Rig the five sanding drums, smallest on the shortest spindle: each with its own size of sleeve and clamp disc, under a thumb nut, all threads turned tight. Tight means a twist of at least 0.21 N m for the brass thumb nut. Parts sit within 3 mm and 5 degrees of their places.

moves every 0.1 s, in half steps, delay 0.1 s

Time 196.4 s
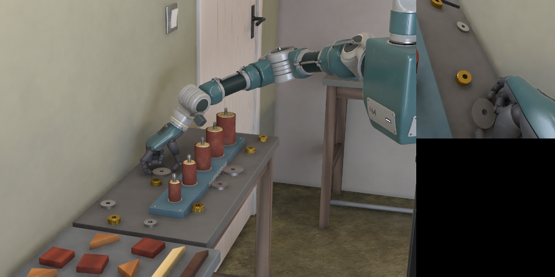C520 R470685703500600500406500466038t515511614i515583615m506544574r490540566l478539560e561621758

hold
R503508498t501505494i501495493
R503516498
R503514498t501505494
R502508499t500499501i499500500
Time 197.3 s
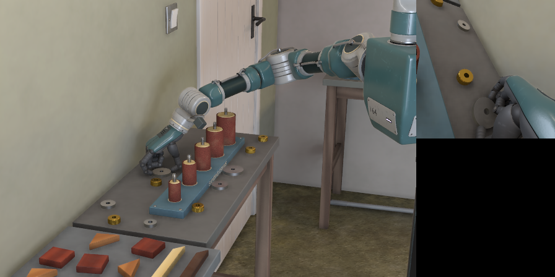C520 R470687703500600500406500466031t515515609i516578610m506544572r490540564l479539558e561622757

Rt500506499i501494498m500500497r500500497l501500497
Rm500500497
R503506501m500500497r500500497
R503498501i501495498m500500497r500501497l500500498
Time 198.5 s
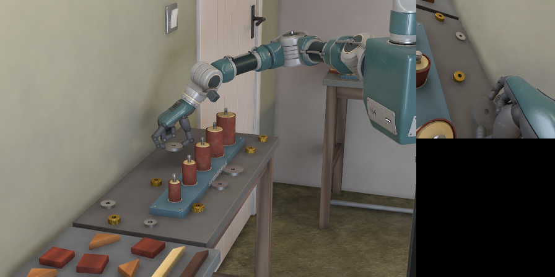C520 R482666711499600500407499464031t515515609i516577608m506545563r490542556l478541551e573606767

R576434545499496498500
R580442547499496498500
R581450549500496500500e589416512
R577468547500496500500
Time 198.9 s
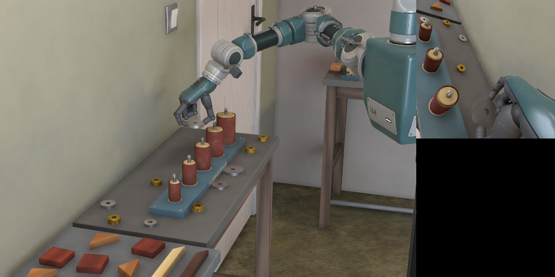C520 R498654721499600500408499461031t515515609i516577608m506545563r490542556l478541551e591588772

R568484543499496498500
R547504528
R524516513
R508516502500498500500
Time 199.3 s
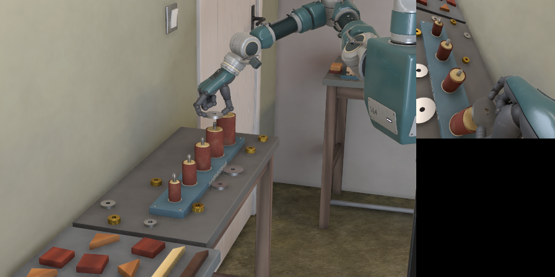C520 R508653727500600499409499460031t515515609i516577608m506545563r490542556l478541551e601580771

hold
hold
hold
R501500497502500499500
R499504498504500495500t501507499i500495499r500501500
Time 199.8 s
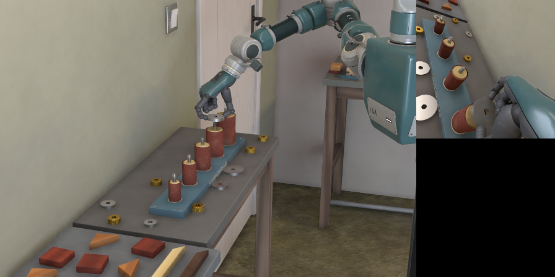C520 R508654728499600500409499459031t515515609i516577608m506545563r490542556l478541551e601580771

R499508498503500493500
R501510497502500496500
R502510499
R503510498
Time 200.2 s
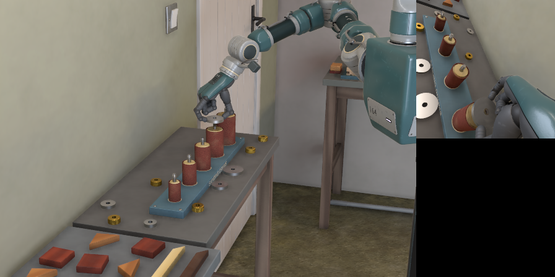C520 R507656728502600502409503459031t516515609i516577609m506545563r490543556l478541551e599581771

R503508498
R502508496
R501510497
R501510497
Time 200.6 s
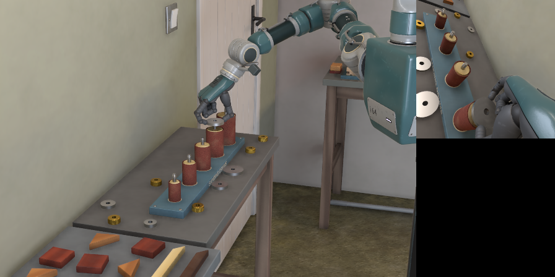C520 R507658728502600502409503459031t516515609i516577609m506545563r490543556l478541551e599581771

R502510499
R503510498
R503510498
R501508497
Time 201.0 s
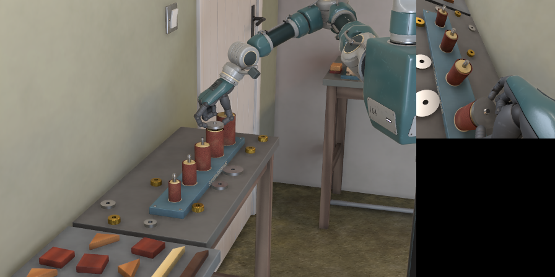C520 R508660728502600502409503459031t516515609i516577609m506545563r490543556l478541551e598582771

R501506497
hold
hold
hold
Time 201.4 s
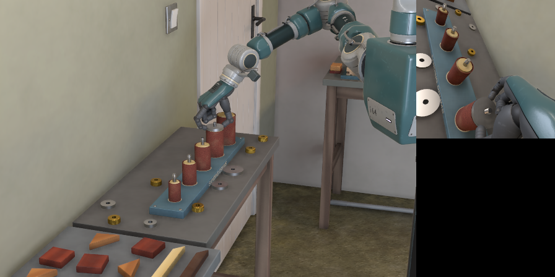C520 R507661728502600502409503459031t516515609i516577609m506545563r490543556l478541551e597582771

Rt500503499i500497499
R502496499t499500500i500499500
Rt500499502i500501502
R502492496t500499502i500502503
R502484496t499498504i499502504
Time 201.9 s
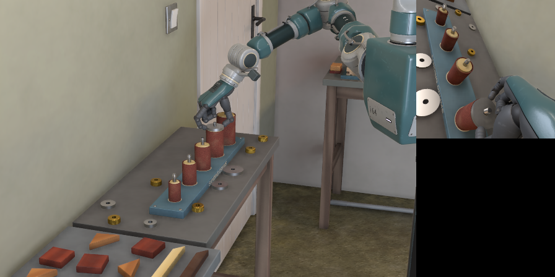C520 R507661728502600502409503459033t515514610i516579610m506545563r490543556l478541551e598582771

R502476492500498500500t500499503i500502504
R503466475501490502500t500498502i500502503m500499504r500499502l500499502
R506464452502480503500m500498507r500500504l500499503
R506472433503470505500t500498500i500502500m500498508r500499504l501497504
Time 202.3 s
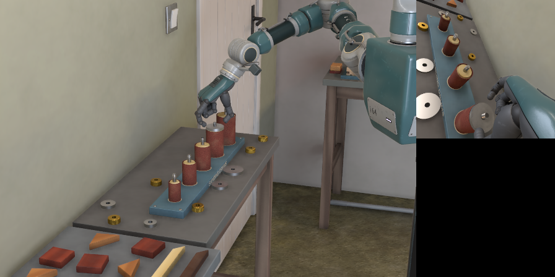C520 R508655723501600503412502453036t515512613i515582614m506544566r490542558l478541553e598582771

R506486424503464505500m500500506r500498506l501499505
R505498420502464503500m500501504
R506508417502464503500m500501503r500500503
R507518419503464505500r500500502l500500502
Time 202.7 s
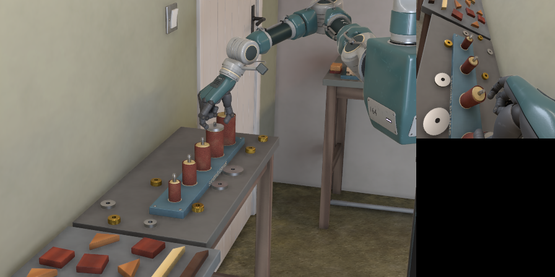C520 R509654705497600505429501430038t515511613i515583614m506544573r490541564l479540558e591588772

R506526421501464506500r500500502
R506536421501464506500
R506546421503464505500
R506562424503466505500
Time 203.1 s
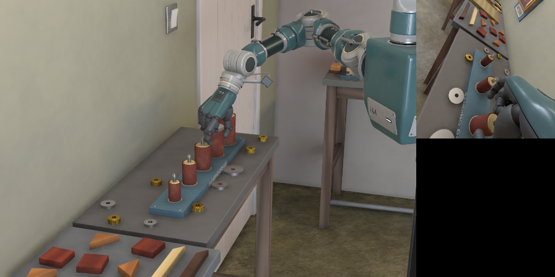C520 R509661691492600505446500416038t515511613i515583614m506544574r490540565l478539559e580599770

R506574433502470503500
R505580450500478504500
R505574469500486504500
R505558485501492502500
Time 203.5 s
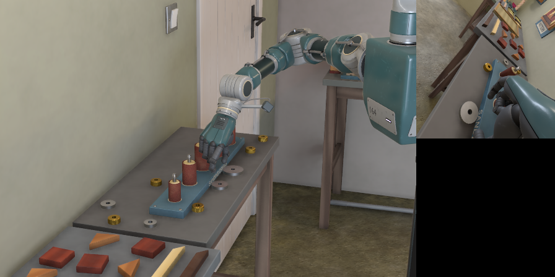C520 R510677681489599504461500408038t515511613i515583614m506544574r490541565l478539559e572611766

R503536493
R501516497
hold
hold
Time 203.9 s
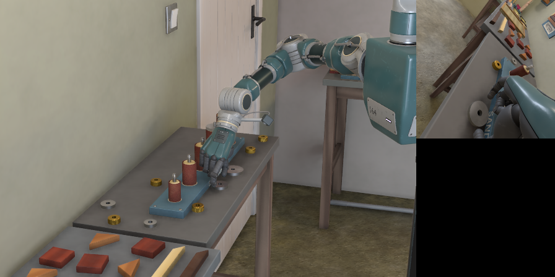C520 R510682680489599505462500407038t515511613i515583614m506544574r490540565l478539559e571613765

R503498498
R503500498t500503496i500497496
R503506498t500503500i500497500
R503512498t500506499i500494499m500500498r500500498l501500499
R502518499t500501500i500499500m500500501r500500501l501500501
R502518499t500502499i500497498m500500499r500499500l501500500
